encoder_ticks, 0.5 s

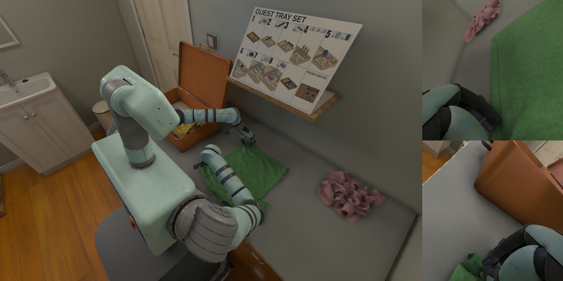R joints 44 7 -63 100 51 -82 40, 330 149 13, -1 1 -100, 40 91 0, 0, tips 15 38 102, 17 49 105, 4 43 103. L joints 59 32 -52 67 93 -61 -13, 585 82 21, 0 1 -100, -47 88 0, 21, tips 12 -23 104, 18 -56 105, 3 -57 106. Torso joints 255. Base. Camera -21 -378 836, 42 55 -72, 75 -66 -7
2552,2130,1333,3186,2629,1113,2508,0,15,38,102,17,49,105,4,43,103,2721,2415,1460,2813,3109,1350,1903,21,12,-23,104,18,-56,105,3,-57,106,255,0,0,2048

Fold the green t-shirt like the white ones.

2551,2129,1332,3184,2627,1115,2507,0,18,67,83,16,24,92,4,35,98,2716,2422,1461,2821,3109,1350,1903,29,12,-18,104,18,-61,105,3,-61,106,254,0,0,2048
